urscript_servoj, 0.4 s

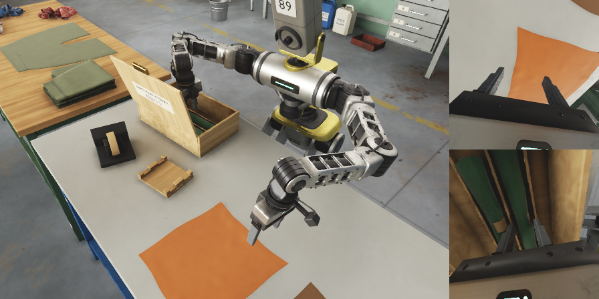R joints 97 78 -83 130 104 -102 -36, 302 -294 54, -8 0 -100, -100 0 8, 38. L joints 94 39 -78 62 -89 95 -73, 581 272 86, 12 -15 -98, 98 -12 13, 80. Torso joints 244. Base. Camera 1009 524 780, -56 -51 -66, -67 74 0
servoj([1.6863, 1.3551, -1.4409, 2.2647, 1.8105, -1.7868, -0.6312]) # right
rq_move(166) # right
servoj([1.6439, 0.6814, -1.3616, 1.0869, -1.5465, 1.6562, -1.2804]) # left
rq_move(70) # left
set_torso([0.244])
set_base([0.000, 0.000, 0.0000])

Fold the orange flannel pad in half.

servoj([1.6959, 1.3590, -1.4635, 2.2696, 1.8024, -1.7743, -0.6325]) # right
servoj([1.5779, 0.7031, -1.3725, 1.1254, -1.5634, 1.5879, -1.2745]) # left
set_torso([0.280])
set_base([0.000, 0.000, 0.0001])
